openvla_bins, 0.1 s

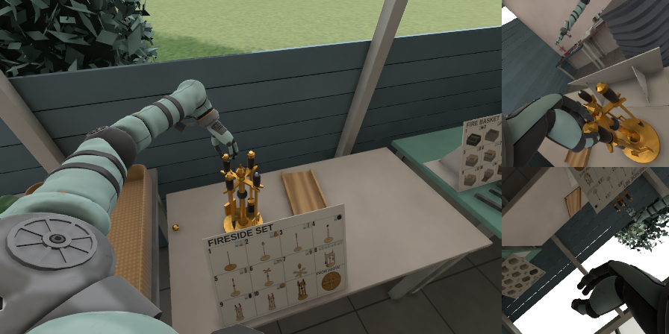R 619 225 328, 73 -46 50, -68 -47 56, 16, tips 13 25 105, 20 54 105, 6 53 105. L -80 -33 746, 2 72 69, -89 -31 34, 17, tips 14 -24 104, 20 -53 105, 4 -54 105. Base. Head 32 44. Camera 830, 0 -72 -69

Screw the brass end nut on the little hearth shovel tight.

128 128 128 128 128 128 50 128 128 128 128 128 128 128 128 128 129 128 128 128 130 129 58 128 128 128 128 128 128 128 128 128 128 128 128 128 128
